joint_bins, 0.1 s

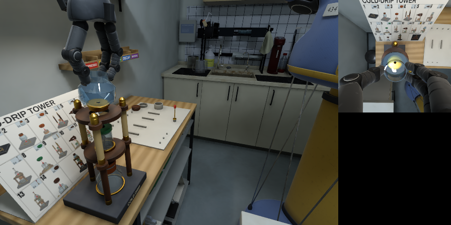R joints 113 2 -123 68 -70 26 -80, 945 46 399, 11 -7 -99, -57 -82 0, 47, tips 0 -35 176, 15 35 178, -15 34 178. Torso joints 846. Base. Camera 873 518 492, -21 -89 -40, -97 23 1

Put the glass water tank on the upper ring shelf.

128 128 127 129 128 126 129 54 128 128 128 128 128 128 128 128 128 128 128 128 128
